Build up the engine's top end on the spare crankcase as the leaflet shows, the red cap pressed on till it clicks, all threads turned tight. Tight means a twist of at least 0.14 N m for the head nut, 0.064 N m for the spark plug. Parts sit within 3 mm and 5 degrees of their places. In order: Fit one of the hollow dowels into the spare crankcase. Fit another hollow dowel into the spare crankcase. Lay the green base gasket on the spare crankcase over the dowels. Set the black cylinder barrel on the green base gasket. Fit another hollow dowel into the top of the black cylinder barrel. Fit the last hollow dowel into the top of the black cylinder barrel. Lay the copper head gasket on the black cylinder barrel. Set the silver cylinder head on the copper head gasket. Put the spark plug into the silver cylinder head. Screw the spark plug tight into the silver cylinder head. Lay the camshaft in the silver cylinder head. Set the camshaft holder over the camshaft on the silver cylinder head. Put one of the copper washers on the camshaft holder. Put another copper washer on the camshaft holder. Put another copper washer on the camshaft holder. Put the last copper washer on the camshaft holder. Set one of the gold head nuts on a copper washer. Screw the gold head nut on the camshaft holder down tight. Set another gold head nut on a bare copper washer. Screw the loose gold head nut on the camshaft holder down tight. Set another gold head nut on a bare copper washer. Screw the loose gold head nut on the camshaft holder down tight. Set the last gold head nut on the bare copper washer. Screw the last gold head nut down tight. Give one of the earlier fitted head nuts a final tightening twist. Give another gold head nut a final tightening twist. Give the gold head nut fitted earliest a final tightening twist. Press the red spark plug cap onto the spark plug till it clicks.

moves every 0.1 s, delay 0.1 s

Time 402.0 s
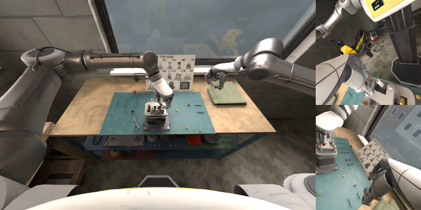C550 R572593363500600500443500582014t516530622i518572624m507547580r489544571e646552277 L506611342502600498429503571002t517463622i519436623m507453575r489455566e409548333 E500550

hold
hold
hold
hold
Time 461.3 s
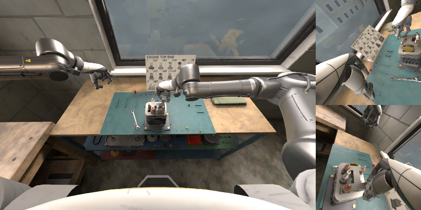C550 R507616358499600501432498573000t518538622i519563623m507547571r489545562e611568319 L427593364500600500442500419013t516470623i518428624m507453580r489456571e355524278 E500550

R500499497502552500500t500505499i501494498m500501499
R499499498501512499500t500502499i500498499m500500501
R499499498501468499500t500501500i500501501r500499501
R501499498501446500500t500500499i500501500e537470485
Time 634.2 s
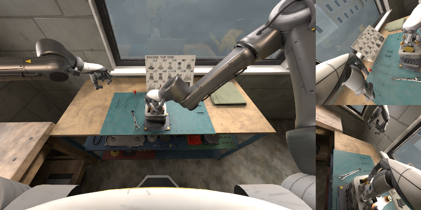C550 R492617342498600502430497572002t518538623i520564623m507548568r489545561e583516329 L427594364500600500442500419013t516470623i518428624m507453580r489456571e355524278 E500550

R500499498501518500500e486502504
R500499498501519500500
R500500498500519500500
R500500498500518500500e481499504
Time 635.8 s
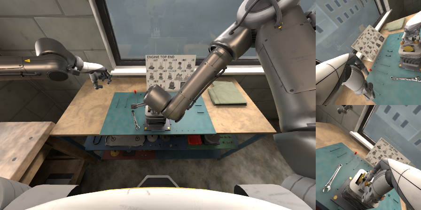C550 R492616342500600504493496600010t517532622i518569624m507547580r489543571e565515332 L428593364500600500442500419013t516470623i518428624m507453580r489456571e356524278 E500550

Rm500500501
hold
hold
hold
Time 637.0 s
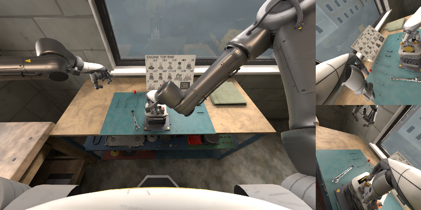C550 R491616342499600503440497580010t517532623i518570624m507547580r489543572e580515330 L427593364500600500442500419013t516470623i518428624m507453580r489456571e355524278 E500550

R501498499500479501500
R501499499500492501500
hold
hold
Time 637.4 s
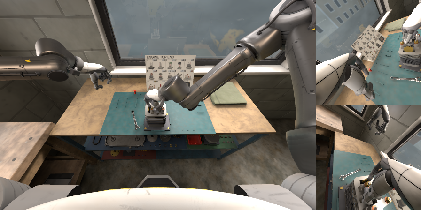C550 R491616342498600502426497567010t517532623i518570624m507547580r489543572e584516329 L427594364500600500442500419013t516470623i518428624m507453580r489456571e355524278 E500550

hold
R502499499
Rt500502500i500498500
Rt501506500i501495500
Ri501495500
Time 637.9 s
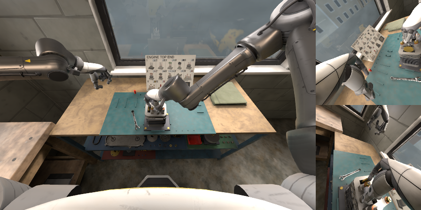C550 R492616342498600502426497567009t517533623i518569624m507547580r489543572e585516329 L427594364500600500442500419013t516470623i518428624m507453580r489456571e355524278 E500550

Rt501506500i501494500
Rt501506500i500495500
Rt500501500i500494500
Rt500505498i500495498m500500499r500500499
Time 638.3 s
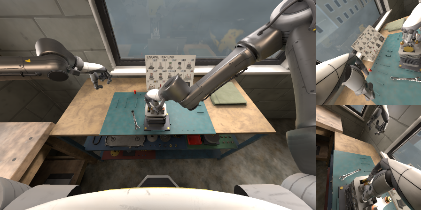C550 R492616342497600502426497567001t518538623i519563625m507547581r489543572e585516329 L427594364500600500442500419013t516470623i518428624m507453580r489456571e355524278 E500550

Rt501511496i502490495m500500497r500500497
Rt502517493i503486492m500500496
Rt502517493i503486492r500500497
Rt501515494m500500497r500500497
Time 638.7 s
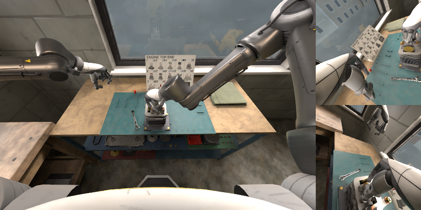C550 R491615342497600502426496567000t518540622i520560623m507548578r489543569e585515328 L427594364500600500442500419013t516470623i518428624m507453580r489456571e355524279 E500550

Rt501515495m500500497r500500497
Rt502516494i501489495m500500497r500500497
Rt502516494m500500497r500501497
Rt502517494m500500497r500501497
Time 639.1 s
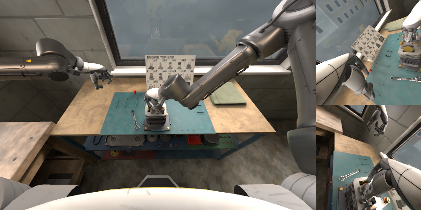C550 R491614343497600503426496567000t518539622i521559621m507548575r489543565e585514329 L427594364500600500442500419014t516470623i518428624m507453580r489456571e355524279 E500550

Rt502517494m500500497r500501497
Rt502517494m500500497r500501497
Rt502517494m500500497
R502505500t502517494m500500497r500501499
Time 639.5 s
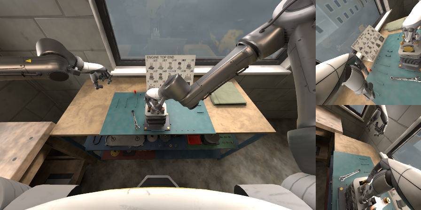C550 R491614343497600503426496567000t518539623i521559621m507549572r489545561e585514329 L427594364500600500442500419014t516470623i518428624m507453580r489456571e355524279 E500550

R502503500t502516494r500501499
R502501500t501511496i500494498m500500501r500500502
R502500500t500501498i499503501m499499506r500499506
R502500500500500500500t499494499i498510502m499500506r500496508
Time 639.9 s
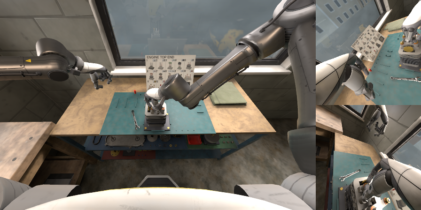C550 R491614342497600502426497567000t518539623i520559622m507548570r489545562e585514328 L427594364500600500442500419014t516470623i518428624m507453580r489456571e356524279 E500550

Ri498511502m499500507r500498507
R501502500500499500500t499494501i498511503m500500506r500499505
R501503499500497500500i499504501m500499504r500501503
R501504499500497500500t500499500m500500502e499502501
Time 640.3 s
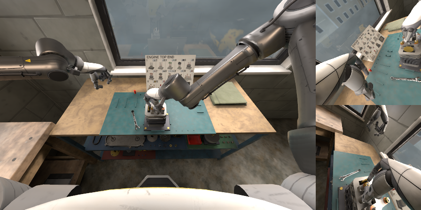C550 R491615342498600502425497566010t517533622i518570624m507548578r489543570e585515328 L427593364500600500442500419013t516470623i518428624m507453580r489456571e355524278 E500550

R502503499500498500500i500499500m500500501
R501501498500500500500
R501500499500503500500
R501500499500503501500
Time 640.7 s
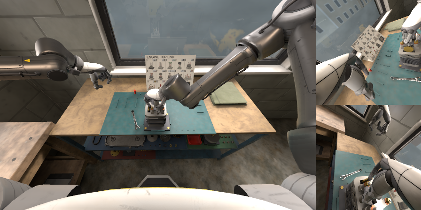C550 R492616342498600502424497565010t517533622i518570624m507547580r489543571e584515328 L427593364500600500442500419013t516470623i518428624m507453580r489456571e355524278 E500550

hold
hold
Rt500501500i500498499
Rt501504500i501494499
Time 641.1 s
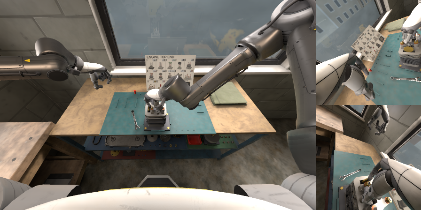C550 R492616342497600502425497566010t517533622i518570624m507547580r489543571e585515328 L427593364500600500442500419013t516470623i518428624m507453580r489456571e355524278 E500550

hold
Rt501504500
Rt501504500i500496500
Rt501504500i500496500
Rt500499500
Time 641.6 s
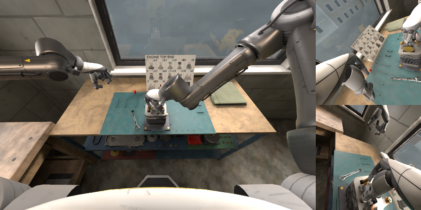C550 R492616342497600502425497566002t517537622i519564624m507547580r489543571e585515328 L427593364500600500442500419013t516470623i518428624m507453580r489456571e355524278 E500550

Rt500504499i500497499
Rt500508497i501493496m500500497r500500497
Rt501513495i502489494
Rt501512495m500500496r500500497
Rt501512496i502488494m500500497r500500497
Rt501512496i502489495m500500497r500500497
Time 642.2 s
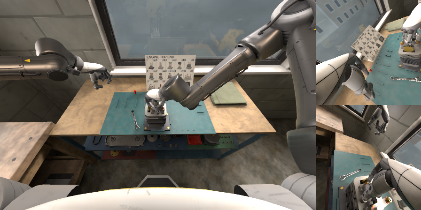C550 R492616342497600502425497566000t518538622i519562623m507547576r489543568e585515328 L427593364500600500442500419013t516470623i518428624m507453580r489456571e355524278 E500550

Rt501512496m500500497r500500497
Rt501512496m500500497r500501497
Rt501512496m500500497r500501497
Rt501512496m500500497r500501497
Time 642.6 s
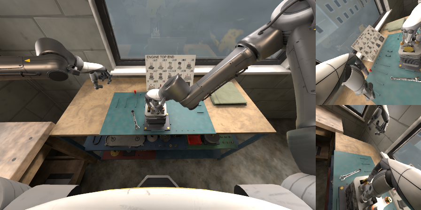C550 R492616342497600502425497566000t518538622i519562623m507547572r489544564e585515328 L427593364500600500442500419013t516470623i518428624m507453580r489456571e355524278 E500550

R501499499501501500500t501512496m500500497r500501497
R501499499501506500500t501512496m500501497
R501499499500510500500t501512496r500501499
R501499499500512500500t501512496r500502499
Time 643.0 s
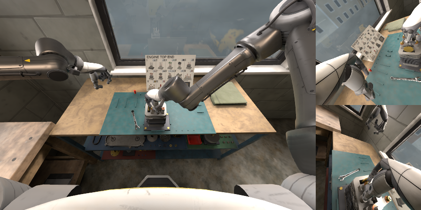C550 R492616343497600502431496572000t518538622i519562623m507548568r489545561e584516329 L427593364500600500442500419013t516470623i518428624m507453580r489456571e355524278 E500550

R501499499500512500500t501512496
R501499499500513500500t501512496e488498503
R501499498500513500500t501512496i502490495
R501499498500512500500t501512495
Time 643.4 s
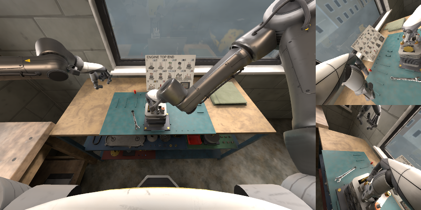C550 R492616342498600503445497583001t518538622i519562623m507548568r489547560e580516330 L427593364500600500442500419013t516470623i518428624m507453580r489456571e355524278 E500550

R501500498500512500500t501512495
R501501498500513499500t501512496i501491496
R503504500500513499500t501512497
R503506501500513499500t501513496e485503504
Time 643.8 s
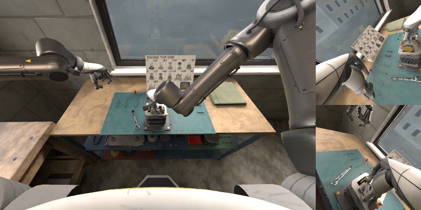C550 R491614343498600503461496592000t518538622i520559621m507548568r489547560e576515332 L428594364500600500442500419014t516470623i518428624m507453580r489456571e356524279 E500550

R504506500500513500500t501513496e483503503
R504506500500513500500t501513496
R504506500500513499500t501513495
R502499499500496500500t501514495
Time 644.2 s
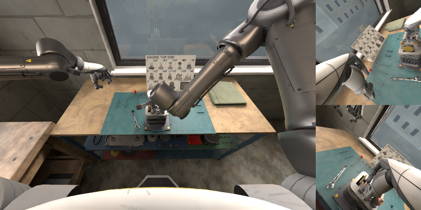C550 R491614343499600504478496598000t517537622i520559620m507548568r489547560e570514332 L428594364500600500442500419014t516470623i518428624m507453580r489456571e356524279 E500550

R502499499t501514495
Rt501513495
Rt501513495i501492497
Rt501513495
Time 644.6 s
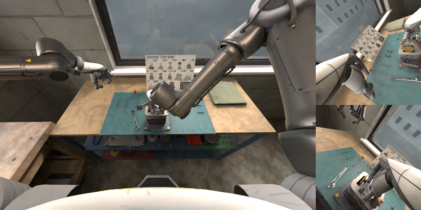C550 R491614342498600504471496595000t518539623i520559621m507548567r489547560e572514332 L428593364500600500442500419014t516470623i518428624m507453580r489456571e356524279 E500550

Rt501513495
R503499501t501513495
R503498501t501512495i501492497r500499501
Rt500505497i500499499m500500505r500498504
Rt499496499i499507501m499499509r500499505
Rt499493499i499510501r500497508
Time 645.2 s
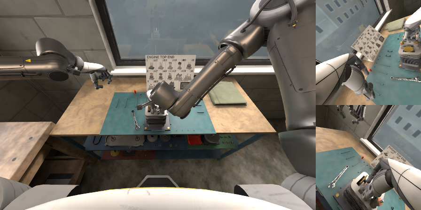C550 R491614342498600504471496596000t518539622i519560622m507547571r489545563e572514331 L428593364500600500442500419014t516470623i518428624m507453580r489456571e356524279 E500550

Rt499493500i499510502r500498508
Ri499505501m500500502r500499505
Rm500500502r500500503
Rm500500502
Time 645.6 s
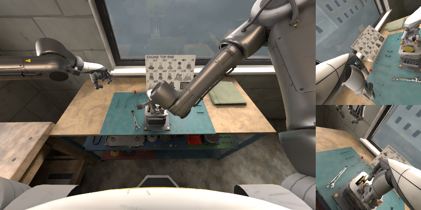C550 R491614342498600504471496595009t517532622i518570624m507547576r489544570e572514331 L427593364500600500442500419013t516470623i518428624m507453580r489456571e355524278 E500550

Rm500500502
Rm500500503
hold
hold
R501492499e500492497
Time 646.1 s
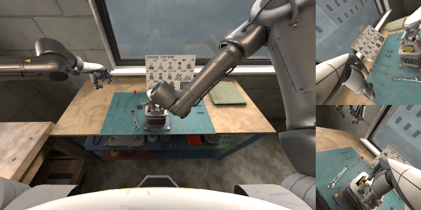C550 R491614342498600504470496595010t517532622i518570624m507546580r489544571e572514331 L427593364500600500442500419013t516470623i518428624m507453580r489456571e355524278 E500550

R501485498e500484494
R501481498
R501482498
R501489499
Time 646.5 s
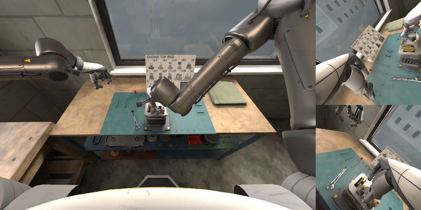C550 R491608342498600504470496595010t517532622i518570624m507546580r489544571e573507328 L427593364500600500442500419013t516470623i518428624m507453580r489456571e355524278 E500550

hold
hold
R501499499
R502499499t500499500i500501500
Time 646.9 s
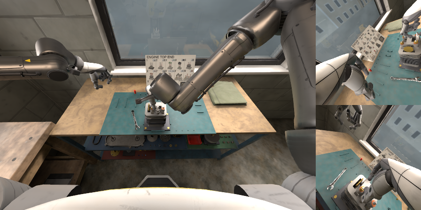C550 R491606342498600503470496595010t517532622i518570624m507546580r489544571e573507328 L427593364500600500442500419013t516470623i518428624m507453580r489456571e355524278 E500550

R508499504500503500500
R515499511500506500500t500499500
R526498521500510501500t500499500
R536498530500515501500e524499494
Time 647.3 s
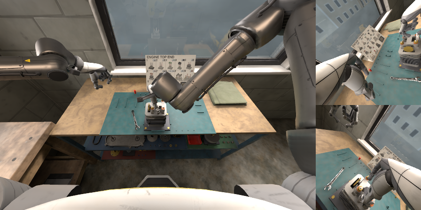C550 R495606346498600503476496597011t516531622i518571624m507547580r489544571e578507327 L428593364500600500442500419013t516470623i518428624m507453580r489456571e356524279 E500550

R543498536500518501500e524498492
R546497538501519500500e524499492
R547498539500520500500e522501493
R547499540500520500500e518502494
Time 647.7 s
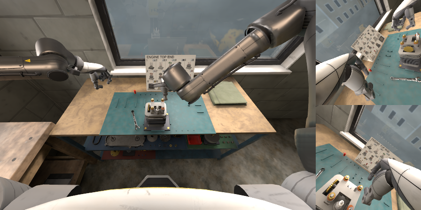C550 R513605362498600504502496600012t516531622i518571624m507547580r489544571e589506323 L427593364500600500442500419013t516470623i518428624m507453580r489456571e355524278 E500550

R547502540501521500500e514506497
R546507539501521500500e510510500
R545514539501521500500e506515504
R544521537501521500500e502520508
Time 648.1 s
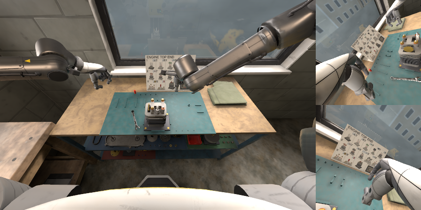C550 R532607379498600504532497595012t516531622i518571624m507547580r489544571e594510322 L427593364500600500442500419013t516470623i518428624m507453580r489456571e355524278 E500550

R541528535501521500500e499526511
R539534533501521500500e494531514
R537538531502521500500e491534515
R535539530502520500500e489537515 L501499499
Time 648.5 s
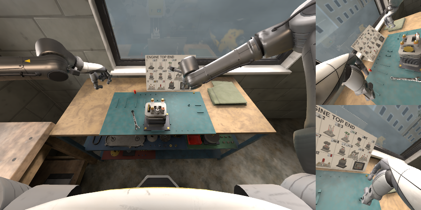C550 R550620394499600504560497580012t516531622i518571624m507547580r489544571e593521327 L427593364500600500442500419013t516470623i518428624m507453580r489456571e355524278 E500550

R535540530501520500500e486540515
R535540530501520500500e485544514
R535540530502520500500e482546513
R534540529502520499500e477550512
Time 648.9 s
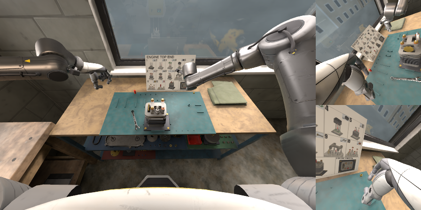C550 R565638407500600504581498559012t516531622i518571624m507547580r489544571e588538332 L427594364500600500442500419013t516470623i518428624m507453580r489456571e355524278 E500550

R531537527502519499500e475552509 Le501501503
R528533525502516500500e473552507
R521525518502512500500
R513517511502508499500
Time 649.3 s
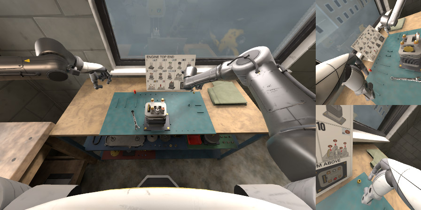C550 R578653419501600505593498536012t516531622i518571624m507547580r489544571e579556334 L427593364500600500442500419013t516470623i518428624m507453580r489456571e355524278 E500550

R506507504501504499500
R502502500
R500499499
hold
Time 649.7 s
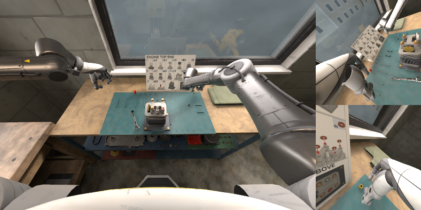C550 R581656421502600506595497531012t516531622i518571624m507547580r489544571e577561335 L427593364500600500442500419013t516470623i518428624m507453580r489456571e355524278 E500550

hold
hold
R500499498
hold
R500499498
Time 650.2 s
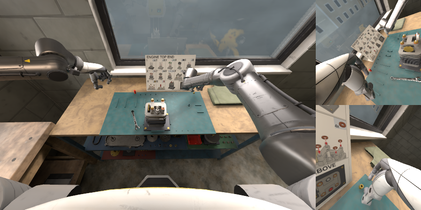C550 R580656421502600506595496531012t516531622i518571624m507547580r489544571e577561335 L427593364500600500442500419013t516470623i518428624m507453580r489456571e355524278 E500550

hold
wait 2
R501503499501501500500
R501509500
R500515502500502500500
